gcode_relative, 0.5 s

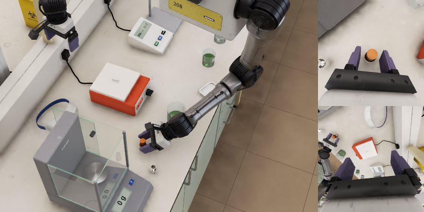R 375 -357 1327, 0 0 -100, 0 -100 0, 94. L 366 -32 938, 53 -62 -58, -76 -64 0, 50. Base. Camera 1196 601 2527, -51 -34 -79, -56 83 0

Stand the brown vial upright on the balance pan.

T2 G91 G1 X-0.1 Y-0.2 Z-1.2 A0.0 B0.0 C0.0 S21.8
